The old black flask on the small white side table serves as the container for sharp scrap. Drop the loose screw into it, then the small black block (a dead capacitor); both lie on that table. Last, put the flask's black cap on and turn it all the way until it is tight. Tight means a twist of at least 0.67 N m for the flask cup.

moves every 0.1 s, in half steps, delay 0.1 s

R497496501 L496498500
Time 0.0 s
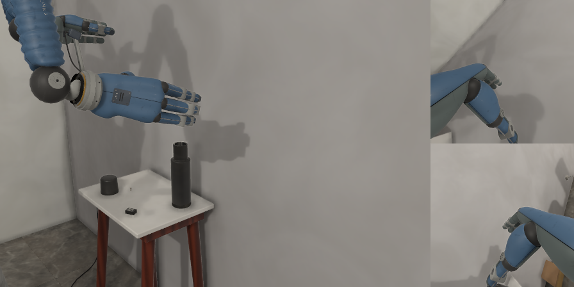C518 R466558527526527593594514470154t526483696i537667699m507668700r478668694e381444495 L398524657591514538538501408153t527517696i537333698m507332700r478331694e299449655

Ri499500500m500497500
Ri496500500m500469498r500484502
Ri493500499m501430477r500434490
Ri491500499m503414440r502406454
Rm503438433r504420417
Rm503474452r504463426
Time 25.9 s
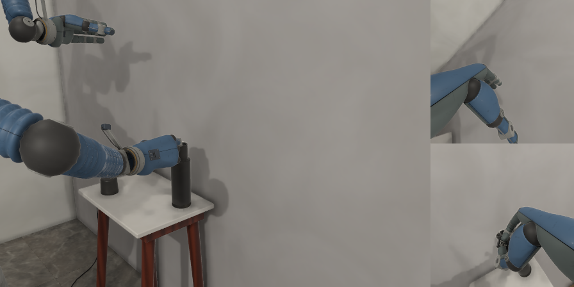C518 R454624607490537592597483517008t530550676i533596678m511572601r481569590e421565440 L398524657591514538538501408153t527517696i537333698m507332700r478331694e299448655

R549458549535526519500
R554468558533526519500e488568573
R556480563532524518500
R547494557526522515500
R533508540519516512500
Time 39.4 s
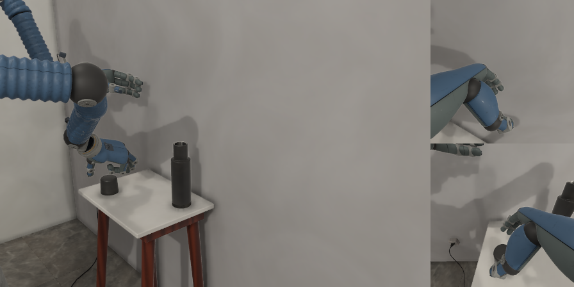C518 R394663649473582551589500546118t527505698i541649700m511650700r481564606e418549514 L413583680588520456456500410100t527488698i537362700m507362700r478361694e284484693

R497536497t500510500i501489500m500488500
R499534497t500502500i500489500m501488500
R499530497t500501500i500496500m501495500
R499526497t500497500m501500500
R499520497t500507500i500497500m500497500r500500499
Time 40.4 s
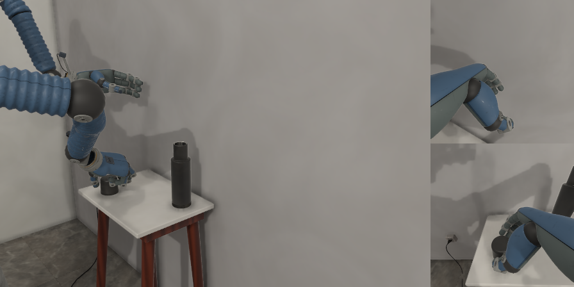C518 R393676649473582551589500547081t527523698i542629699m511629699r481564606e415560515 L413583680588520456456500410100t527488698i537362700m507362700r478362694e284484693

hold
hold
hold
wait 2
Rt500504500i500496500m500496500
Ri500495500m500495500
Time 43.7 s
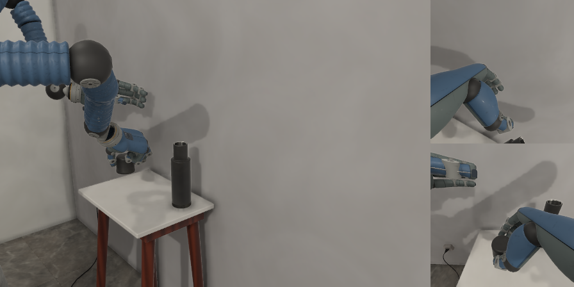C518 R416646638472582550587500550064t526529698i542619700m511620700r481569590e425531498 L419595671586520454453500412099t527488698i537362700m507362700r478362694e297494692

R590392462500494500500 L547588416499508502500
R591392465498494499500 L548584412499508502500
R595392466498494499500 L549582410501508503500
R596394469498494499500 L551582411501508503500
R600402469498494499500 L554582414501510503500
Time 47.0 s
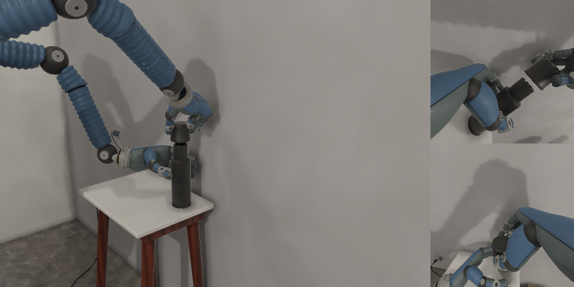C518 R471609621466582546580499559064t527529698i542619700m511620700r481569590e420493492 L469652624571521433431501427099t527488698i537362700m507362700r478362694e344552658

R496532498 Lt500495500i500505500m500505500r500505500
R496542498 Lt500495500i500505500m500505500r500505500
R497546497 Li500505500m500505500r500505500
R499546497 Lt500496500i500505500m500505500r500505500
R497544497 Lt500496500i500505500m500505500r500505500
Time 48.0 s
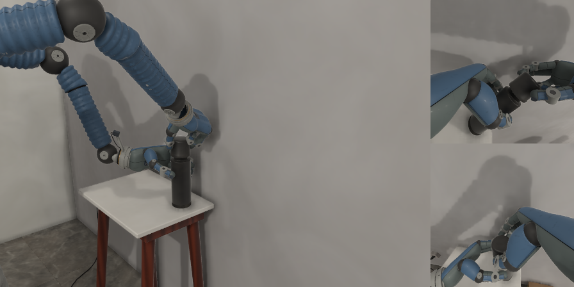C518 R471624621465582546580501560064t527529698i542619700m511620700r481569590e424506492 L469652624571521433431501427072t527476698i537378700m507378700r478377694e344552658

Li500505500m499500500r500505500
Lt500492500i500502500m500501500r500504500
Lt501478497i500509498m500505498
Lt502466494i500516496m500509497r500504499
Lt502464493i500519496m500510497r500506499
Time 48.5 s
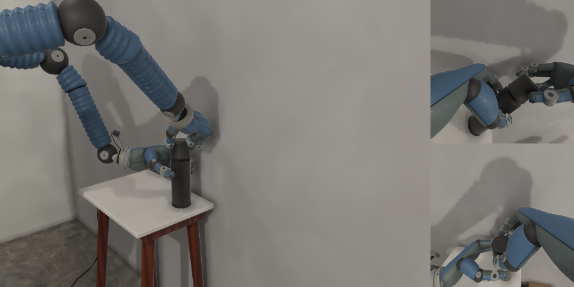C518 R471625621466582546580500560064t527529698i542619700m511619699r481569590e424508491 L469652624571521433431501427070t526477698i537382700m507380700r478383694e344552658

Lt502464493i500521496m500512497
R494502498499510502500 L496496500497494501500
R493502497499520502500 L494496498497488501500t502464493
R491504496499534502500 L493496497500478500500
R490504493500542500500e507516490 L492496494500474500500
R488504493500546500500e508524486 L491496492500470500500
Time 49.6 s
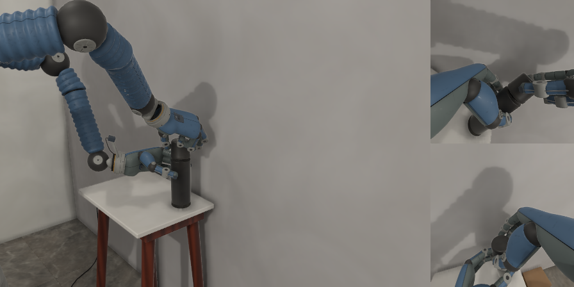C518 R471625621490582557598499518064t528529698i542619700m511619699r481569590e426511486 L469652623587522456455501411066t527474698i537383699m507381699r478384694e347554653

R487504499499548502500 L494496493498472499500
R488504502499548502500 L494496493498472499500
R488502502499548502500 L494496493498470499500
R488502502499548502500 L495496491498470499500
R488502502499548502500 L496496490498470499500
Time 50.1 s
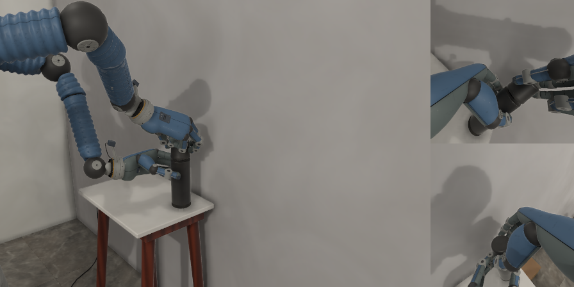C518 R470625621510581557598500482064t527529698i542619700m511619699r481569590e424511497 L469652623595522476475501403066t527475698i537383699m507381699r478384694e349558647

R488502502499548502500 L495496491498470499500
R490502504497548501500e474536582 L495496491498470499500
R489504506497548501500 L497496492500470500500
R490504504499550502500 L498498490500470500500
R491502505500550500500 L498496490500468500500
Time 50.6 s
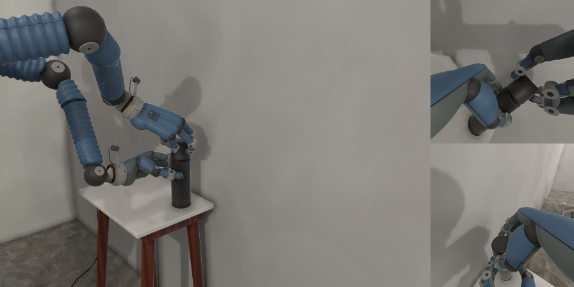C518 R470625621527582551588500452064t526528698i542618700m511619699r481569590e419515512 L468652623598522496495501400066t527475698i537383699m507381699r478384694e352564638

R491504505500550500500 L498498490498468499500
R491502507500548500500 L498498490498468499500
R490504509500548500500 L498498490498470499500
R491504507500548500500 L498498490498470499500
R491504507500550500500 L498498490498470499500
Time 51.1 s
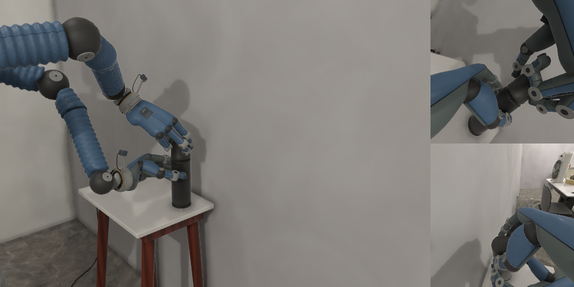C518 R469626621543582537565500424064t527529698i542618700m511619699r481569590e411522529 L468652622596522518518501402066t527475698i537383699m507381699r478384694e354571625

R492502508500548500500 L498498488500470500500
R492504508500548500500 L498498488500470500500
R493504506501546498500 L500498489498472499500
R491504505503540499500 L500498489498474499500
R492504503501534498500 L498496490498478499500
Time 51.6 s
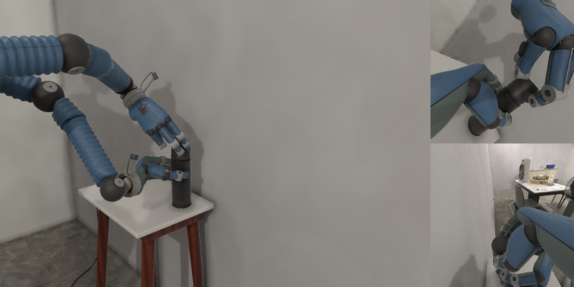C518 R469626622553583519534499406064t527529698i542618700m511619699r481569590e397534546 L469652622590522539539501408066t527474698i537383699m507381699r478384694e354578608

R491502501501522498500 L497496492498484499500
hold
L495496496
hold
hold
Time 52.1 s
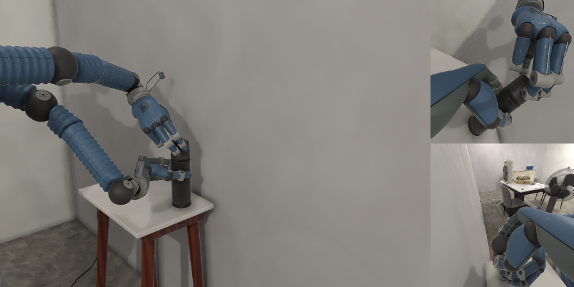C518 R469626622556582508514499401064t527529698i542618700m511619699r481569590e386543556 L468652622584522550551501414066t527474698i537383699m507381699r478384694e353582596

Rt501531494i498484497m500485496
Rt500513498i499493499m500493498
R495502496t500499500i500501500m500501500
Rt500498500i500502500m500502500 Lt501463493m501511498r500506499
Rt500497500i500503500m500503500
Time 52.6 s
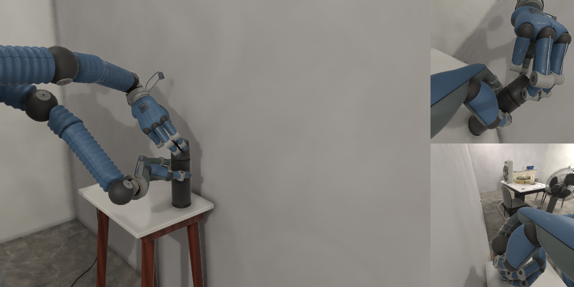C518 R469626622556582508515499401066t527527698i542619700m511620699r481569590e386542555 L468652622584522550551501414066t527475698i537383699m507381699r478384694e353582597

Rt500497500i500504500m500504500
Rt499493500i500508500m500508500r500498506
Rt499495500m500506500r500496510
Rt499498500i500504500r500496511
Rr500499509
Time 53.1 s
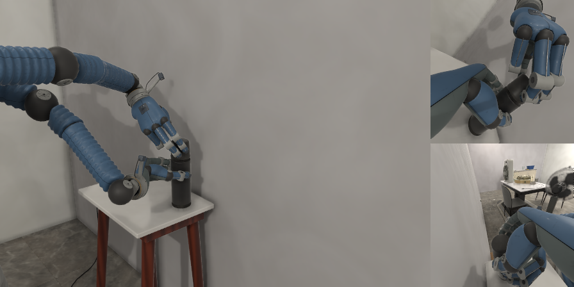C518 R469627622556582508515500401082t527521698i542628700m511628700r481566596e386543555 L468652622584522550551501414066t527475698i537383699m508381700r478384694e353582597

Rr500500506
R497496497500492500500 L498496499500506500500
R498496495500482500500r500500502 L497496501500512500500
R499496491500470500500 L496496505499520497500
R500496489502462501500 L495496507499524497500
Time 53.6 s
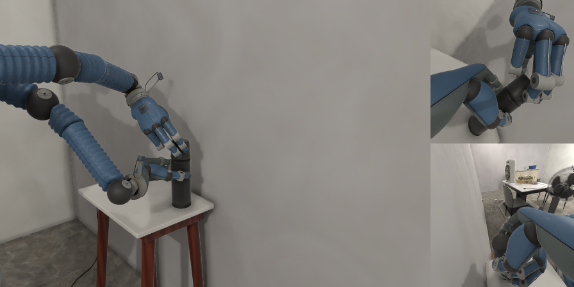C518 R469627622556582510519499402082t526521698i542629700m511629699r481565606e389540553 L468652621585522548549501413066t527475698i537383699m508381700r478384694e353581600

R500496489502458501500 L494496508499528497500
R500496489501454503500 L496496509500530500500
R500494489501454503500 L498496510500530500500
R502494490498452504500 L498496510500530500500
R501494492498452504500 L498496510498530499500
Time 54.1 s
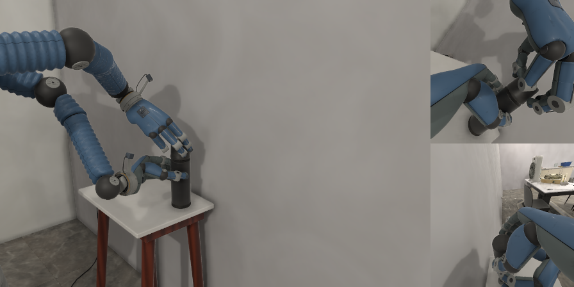C518 R469627622551581528548500412082t526521698i542629700m511629699r481565606e405527537 L468652622593522530531501405066t527475698i537383699m508381700r478384694e354574618

R502496490498452504500 L499496508498530499500
R502496490501452503500 L499496508498530499500
R502496490501454503500 L499496508500532500500
R503496493499452502500e537482424 L499496508500532500500
R503496493500452500500 L499496508500532500500
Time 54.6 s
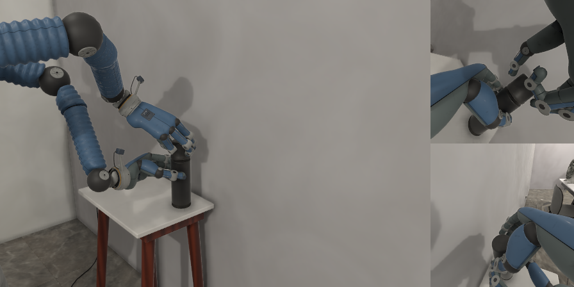C518 R469626621537582544576500435082t526521698i542629700m511629699r481565606e415517521 L468652622597522509509501400066t527475698i537383699m508381700r478384694e353567631

R505496493500452500500 L499496508498530499500
R505496493502452501500 L499496508498530499500
R507494494502452501500 L499496508498530499500
R505494493501452503500 L501496509500530500500
R505496493500452500500 L501496509500530500500
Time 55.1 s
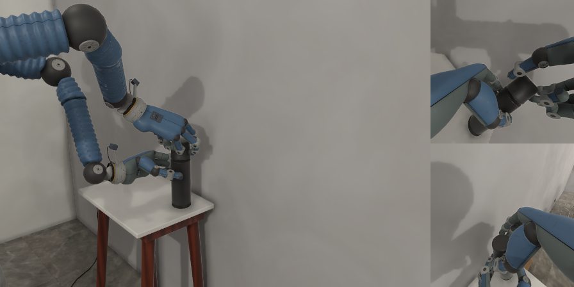C518 R470626621519582554594500466082t526521698i542629700m511629699r481565606e421512505 L469652623597521486486501401066t527475698i537383699m507381700r478384694e351560642

R507496494500452500500 L501496509500530500500
R508494497500452500500 L501496509500530500500
R508494497502454501500e513510453 L501496509498530499500
R508494497502454501500 L501496507498530499500
R507496499502454501500 L501496507500530500500
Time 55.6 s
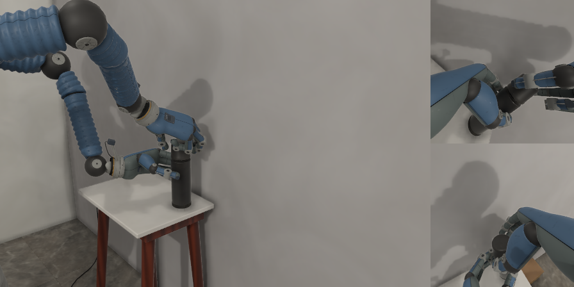C518 R470626621498582557600501502082t526521698i542629700m511629699r481565606e425510491 L469652623591521465464501407066t527475698i537383699m507381700r478384694e348555650

R509494499501452498500 L501496507500530500500
R509494499501452498500 L501496507500530500500
R511494500501454498500 L501496509500530500500t500463492r501507498
R510494502503454499500 L501496507500530500500
R507492503503458499500 L502496505500526500500
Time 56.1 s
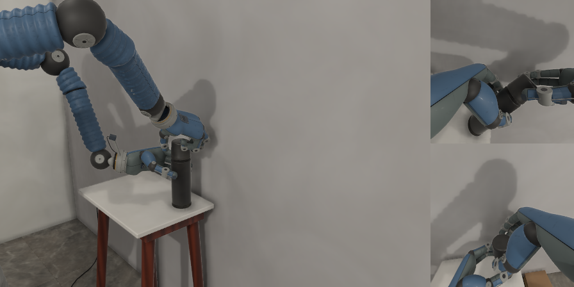C518 R470626620477582553592501538082t526521698i542629700m511629699r481565606e425508487 L469652623581521445443501418066t527475698i537383699m507381700r478384694e346553655

R506494502501464498500 L502496505499522502500
R502494501501476498500 L500496504499514502500i499519496r500505499
hold
L497496501500502500500
R498496499
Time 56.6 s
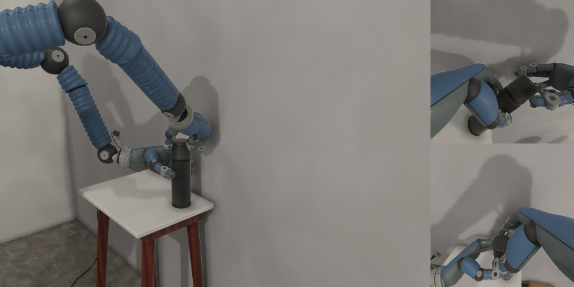C518 R471626621465581546580501560082t526521698i542629700m511629699r481565606e424508492 L470652624571521433431500428066t527475698i537383699m507381700r478384693e344552657

hold
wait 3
R498498499
hold
hold
R498498499
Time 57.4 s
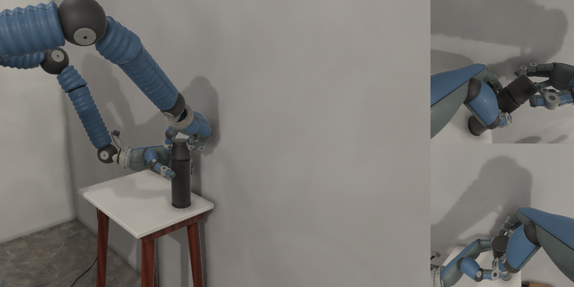C518 R471626621465582546580500560082t526521698i542629700m511629699r481565606e424508492 L470652624571521433431500427066t527475698i537383699m507381700r478384693e344552657

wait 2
Rt500505500i500495500m500495500
hold
Rt500505500i500495500m500495500
Rt500504500i500495500m500495500
Rt500504500i500495500m500495500
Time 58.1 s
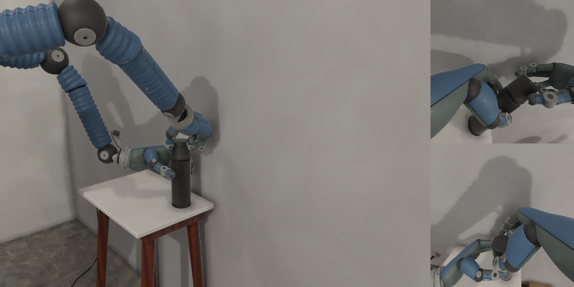C518 R471626621465582546580500560072t526526698i542623700m511624699r481565606e424508492 L470652624571521433431500427066t527475698i537383699m507381700r478384693e344552657

Ri500495500m500499500
Rt500506499m500497499
Rt501519497i499492499m500491498r500500496
Rt502532494i498485497m499484496r500500495
Rt503534493i498483497m499483496r500500495
R496496498500502500500t503535492i498481496m499481495r500500495 L496496498500498500500
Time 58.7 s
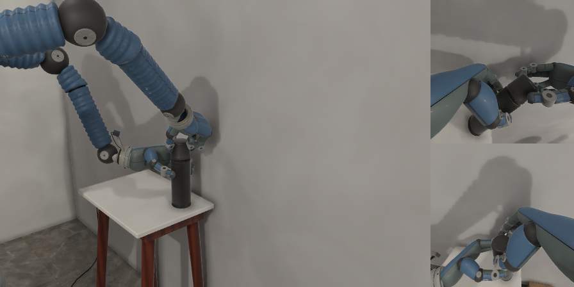C518 R471626621465582546580500560065t526530698i542620700m511621699r481565602e424508492 L470652624571521433431500427066t527475698i537383699m507381700r478384693e344552657

R496496498500510500500r500501495 L497496497500494500500
R494496498500520500500r500501496 L495496496500486500500
R493498497500532500500r500501496 L493496495500480500500
R491498496500540500500r500501496 L492496492500474500500
R490498493500544500500 L493496491498472499500
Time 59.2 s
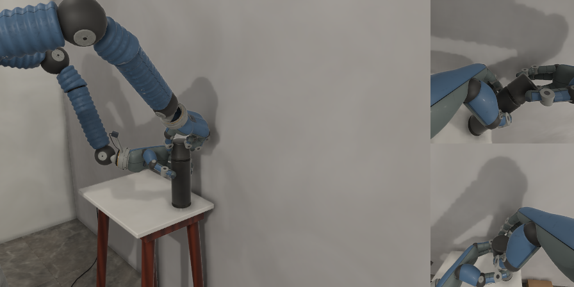C518 R471626621472582550587500549064t526530698i542619699m510621699r481566595e425508489 L469652624576522439438501422066t527474698i537383699m507381700r478384693e345552657

R489498495499546502500r500501496e507528494 L493498491498472499500
R489498495499544502500e505528504 L495498491498472499500
R490498498499544502500r500502498e501526522 L495498491498474499500
R490498498500544500500e497518532 L495498491498472499500
R489498500502544501500 L494498493498472499500
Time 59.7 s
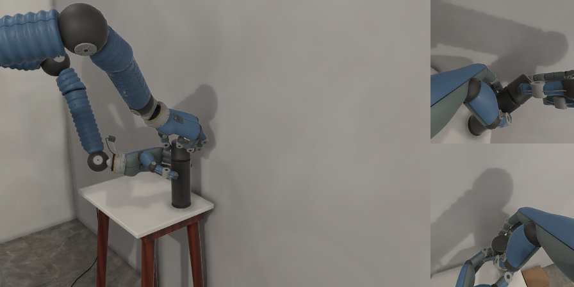C518 R471626621491582556599500516064t526530698i542619699m510621699r481568591e426512485 L469652623588522457456501410066t526475698i537383699m507381700r478384693e347553653

R488498502500544500500 L494498493500472500500
R488498502499544502500 L494498493500472500500
R488496502499544502500 L497498492498472499500
R488496502499544502500 L497498492499472497500
R490496504499544502500 L497498492499472497500
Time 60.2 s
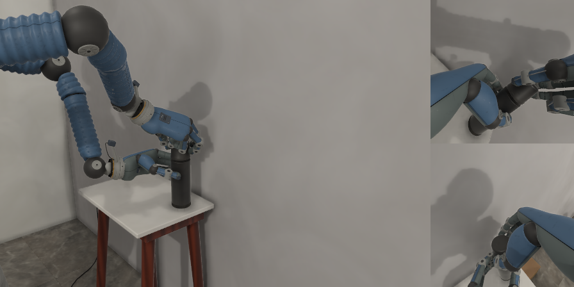C518 R470626620510582557598500482064t526530698i542619699m510621699r481569591e425513494 L469652623595522476476501403066t526475698i537383699m507381700r478384693e350557647

R490496504499544502500 L497498492501472498500
R489496506498546499500e476532581 L497498492498472499500
R490496504498544499500e476536577 L499498493498472499500
R489498506500540500500e475530570 L499498493498474499500
R492498503499530502500e479524554 L498498495498480499500
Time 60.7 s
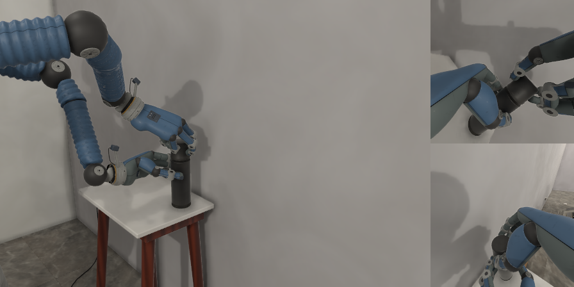C518 R469626621528582550587500451064t526530698i542619699m510621699r481569591e420516509 L468652623598522497496501400066t526475698i537383699m507381700r478384693e352562639

R494496504500518500500 L500498496500488500500
R496496500500508500500
hold
hold
hold
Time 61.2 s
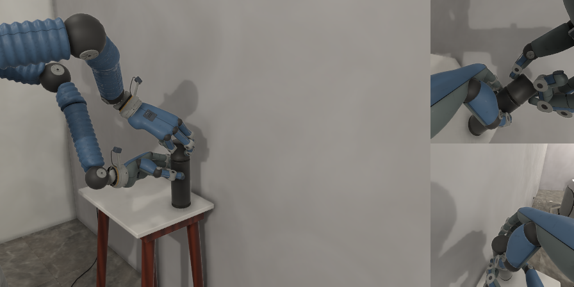C518 R469626621534582546581500441064t526530698i542619699m510621699r481569591e418518516 L468652623597522504504501400066t527474698i537383699m507381700r478384693e353565634

R497496503500514500500 L502498496498490499500
R494496504500530500500 L501498494498480499500
R493496506500544500500 L499498491498472499500
R491496507500546500500 L499498491500472500500
R491496505500532500500
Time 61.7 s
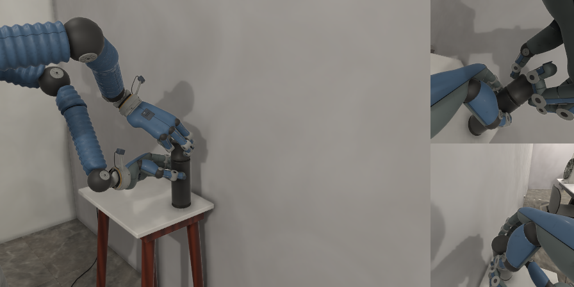C518 R469626621539582541572500431064t526530698i542619699m510621699r481569591e415521522 L468652623597522512512501401066t526474698i537383699m507381700r478384693e353568630

L500498496501490498500
hold
hold
R496496498502500501500 L500498496498500499500
hold
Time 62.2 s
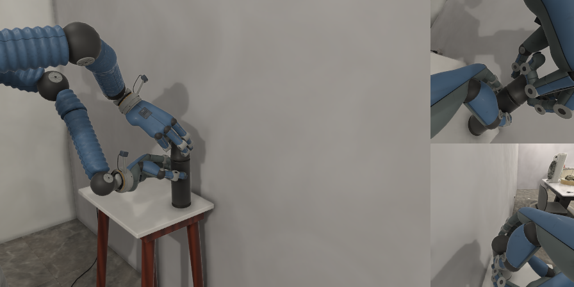C518 R469626621545582535562500421064t526530698i542619699m510621699r481569591e411524529 L468652622595521521521501402066t527474698i537383699m507381700r478384693e354571624

hold
R497496501500516500500 L501498494500492500500
R496496505500532500500 L501498492500482500500
R493496506500544500500 L502498490498474499500
R492496508501544498500 L501498492498472499500
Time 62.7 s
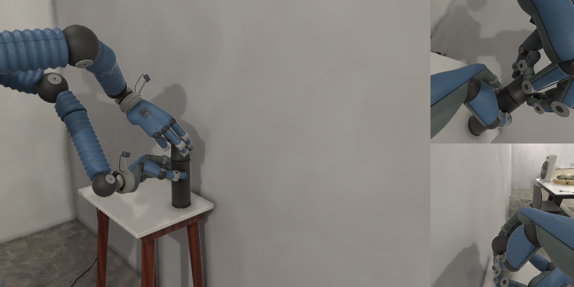C518 R469627621548582530553500415064t526530698i542619699m510621699r481569591e409526532 L468652622594522527527501404066t527474698i537383699m507381700r478384693e354572622

R491496505501532498500 L499498493498480499500
L499498493
R494496498
L500498496
hold
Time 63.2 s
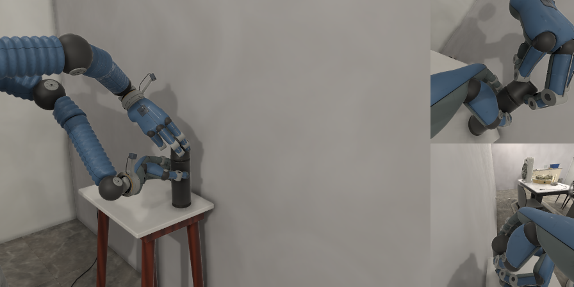C518 R469627622553582521537500407064t526530698i542619699m510621699r481569591e401533542 L468652622590522537538501407066t527474698i537383699m507381700r478383694e354576612

R498496499502502501500 L500498496500498500500
R497496501502512501500 L501498494500492500500
R497496503500524500500 L501498492498484499500
R494496504500532500500 L501498492498480499500
R494496504500534500500 L501498492499480497500
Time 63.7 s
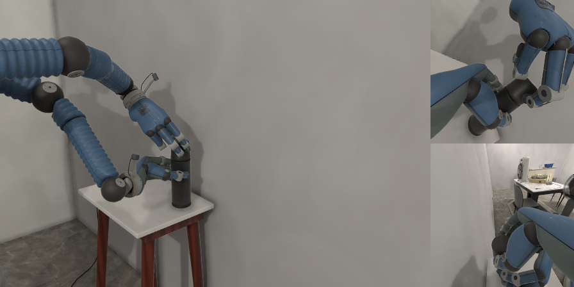C518 R469627622554582517530500405064t526530698i542619699m510621699r481569591e399535544 L468652622588522542543501410066t527474698i537383699m507381700r478383694e354578608

R491496501501528498500 L499498493500484500500
hold
L496496494498496499500
hold
hold
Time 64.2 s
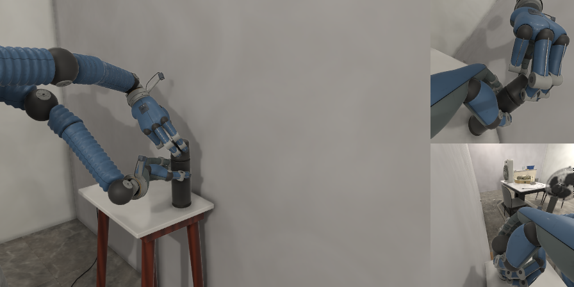C518 R469627622556582508515500401064t527530698i542619699m510621699r481569591e386543555 L468652622584521550551501414066t527474698i537382699m507381700r478383694e353582597

Rt501528495i499485498m500485497
Rt500511499i499494500m500494499
Rt500499500i500501500m500501500
Rt500498500i500502500m500502500
Rt500497500i500503500m500503500
Rt500496500i500503500m500503500
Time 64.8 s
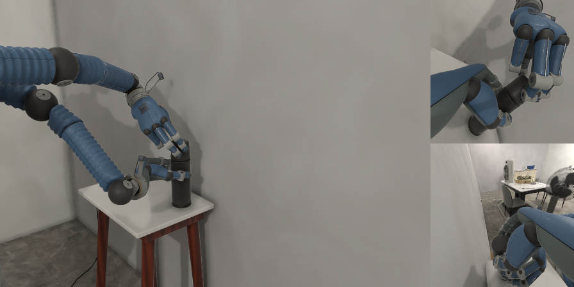C518 R469627622556582508515500401069t526527698i542622700m511623700r481569591e387543555 L468652622584521550551501414066t527474698i537383699m507381700r478383694e353582597

Rt500493500i500508500m500507500r500498506
Ri500508500m500507500r500498508
Ri500505500m500503500r500498508
Rt500499500i499500500r500499508
Ri500499500r500498508
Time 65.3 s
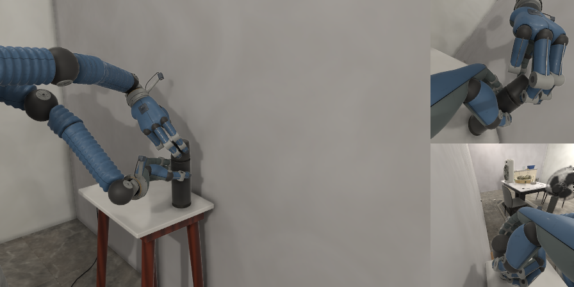C518 R469627622556582509515500401084t526521698i542630700m511631700r481566598e387543555 L468652622584521550551501414066t527474698i537383699m507381700r478383694e353582597

R498496495500494500500i500499500 L498498499498504499500
R498496495500486500500 L498498499498510499500m499511497r501506499
R499496493500476500500r500500501 L497498503498516499500
R499498491502468501500 L497498503498522499500
R500496489502462501500 L496498505499524497500
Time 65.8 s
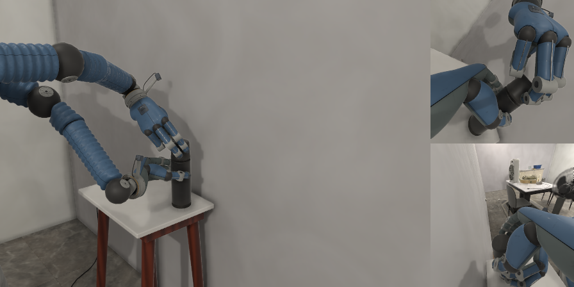C518 R469627622556582513524499403083t526520698i542629700m511630700r481565606e392539551 L468652622586522545546501411066t527474698i537383699m507381700r479384694e353580601

R500496489501462503500 L498498506499526497500
R499496491498462504500 L499498506499526497500
R499496491498464504500 L499498508498526499500
R501496494499466502500 L499498508498522499500
R499498493501472503500 L499498506498518499500
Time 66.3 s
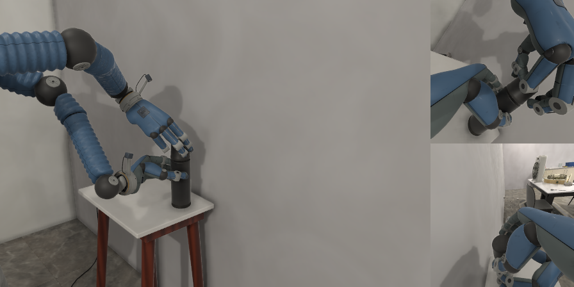C518 R469627622551582528548500412083t526520698i542629700m511629700r481565606e406528536 L468652622593521531531501405066t527474698i536383699m506381700r479383694e354574617

L499498502498512499500
R499496497499492502500
R498496499
hold
hold
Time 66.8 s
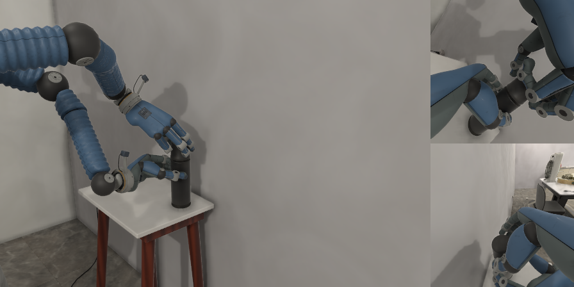C518 R469627622546582534560500420083t526520698i542629700m511629700r481565606e410524530 L468652622595522523523501403066t526474698i536383699m506381700r479383694e354571623

hold
hold
R497496497
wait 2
R499496497
hold
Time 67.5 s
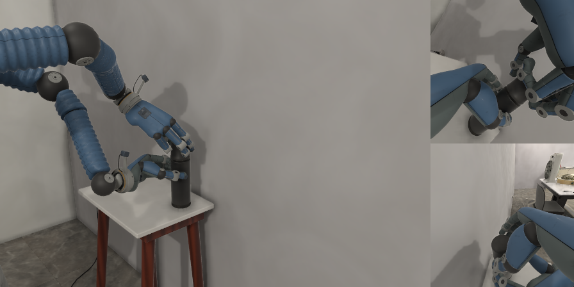C518 R469627621546582534559500420083t526520698i542629700m511629700r481565606e410524530 L468652622595522523523501403066t526474698i536383699m506381700r479383694e354571623

hold
R498496499t500505500i500495500m500495500
R500494500501504498500 L501498498
R499494502501518498500t500505500i500495500m500495500 L502498496498492499500
R498496506501532498500t500504500i500494500m500495500 L502498494498482499500
R495498507500542500500t500499500i500494500m500495500 L502498490499474497500
R493498506500544500500i500494500m500495500 L499498491501472498500
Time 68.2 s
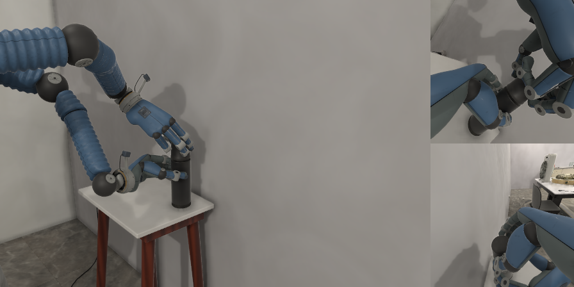C518 R469626621548582532555500417073t526525698i542624700m511624700r481565606e408526534 L468652622594522525525501403066t527474698i536383699m506381700r479384694e354572620

R492498503500532500500i500494500m500500499 L499498493498480499500
Rt501506500i500497500m500497499 L498498495498490499500
R494498499t501520497i499492498m500490497r500500496
Rt502533494i498486497m500484496r500500495
Rt502535493i498483496m500482495r500500495
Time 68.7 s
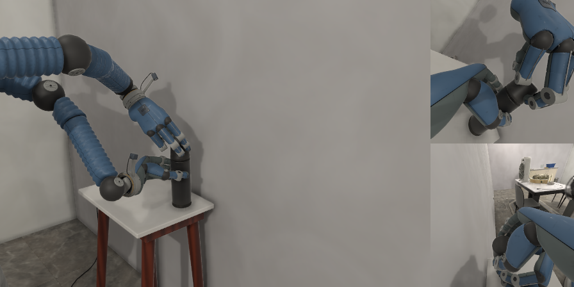C518 R469626622553582519534500406066t526527698i542617700m511621699r481565605e400533544 L468652622590521539539501408066t527474698i536382699m506381700r479383694e354577610

R496496498501502498500t502535493i498481496m499480495r500500495 L502498496498498499500
R497496501501512498500r500501495 L502498494498492499500
R497496503500522500500r500501495 L503498493498486499500
R494496504500528500500m500481495r500501496 L502498490500482500500
R493496501500530500500r500501496 L499498491498482499500
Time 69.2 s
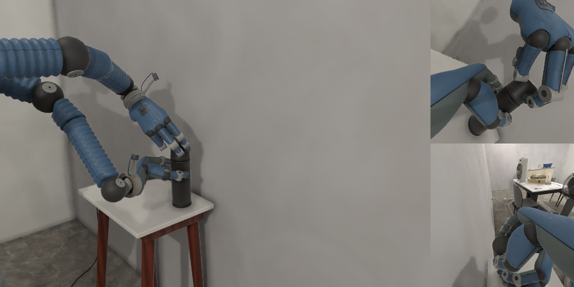C518 R469626622555582517529500404064t526528698i542616700m511620699r481566597e397535546 L468652622588521542542501409066t527474698i536382699m506381700r479383694e354578607

R490496498501524498500r500501496 L499498491498486499500
hold
Rr500502497
hold
hold
